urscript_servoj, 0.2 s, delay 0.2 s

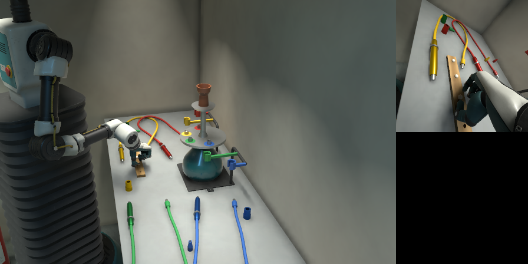R joints -26 14 116 26 -54 -22, 290 -242 18, 0 0 -100, 91 41 0, 13, tips 17 27 106, 17 67 108, 6 43 74, -10 41 65, -22 39 59. Torso joints 432. Base. Camera -594 -1489 922, 64 63 -44, 71 -71 1
servoj([-0.4595, 0.2476, 2.0233, 0.4501, -0.9403, -0.3886])
rq_move(221)
set_thumb([0.017, 0.027, 0.106])
set_index([0.017, 0.067, 0.108])
set_middle([0.006, 0.043, 0.074])
set_ring([-0.010, 0.041, 0.065])
set_little([-0.022, 0.039, 0.059])
set_torso([0.432])
set_base([0.000, 0.000, 0.0000])

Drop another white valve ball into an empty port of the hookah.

servoj([-0.4505, 0.2298, 1.9796, 0.4523, -0.9118, -0.4177])
rq_move(223)
set_thumb([0.017, 0.030, 0.107])
set_index([0.018, 0.064, 0.108])
set_little([-0.021, 0.040, 0.059])
